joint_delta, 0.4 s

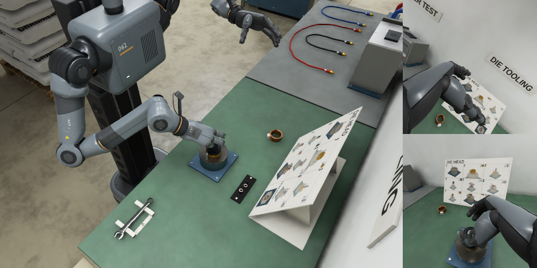R joints 0 29 -31 139 20 -68 63, 455 -30 160, 0 63 -77, 100 0 0, 47, tips 17 15 123, 26 79 124, 6 78 124, -13 40 67. L joints 169 20 145 144 -55 -70 -61, 468 229 404, 61 -75 -27, -78 -62 -3, 96, tips 17 13 122, 29 -106 123, 6 -107 125, -18 -107 121. Torso joints 687. Base. Camera 812 -577 918, -39 52 -76, 82 57 -3

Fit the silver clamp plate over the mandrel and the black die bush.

R513500507511509479506501t500500500i500500500m500500500r500500500 B500500500
